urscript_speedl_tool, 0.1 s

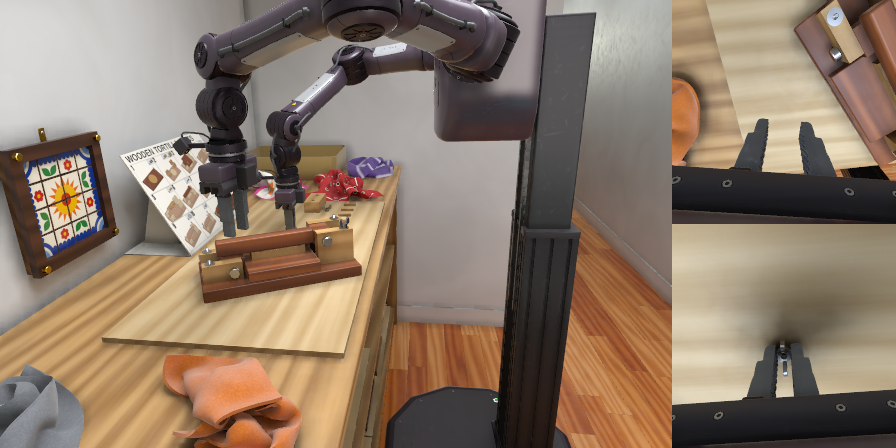R -144 432 1246, 0 100 0, 14 0 99, 13. L -190 269 800, 0 100 0, 39 -1 92, 31. Base. Camera 1279, -1 32 95, 100 4 0

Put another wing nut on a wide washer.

speedl(in_tool([0.003, 0.009, -0.092, 0.00, 0.00, 0.00]), a=5) # right
rq_move(254) # right
speedl(in_tool([0.000, 0.000, 0.000, 0.00, 0.00, 0.00]), a=5) # left
rq_move(184) # left
set_base([0.000, 0.000, 0.00])
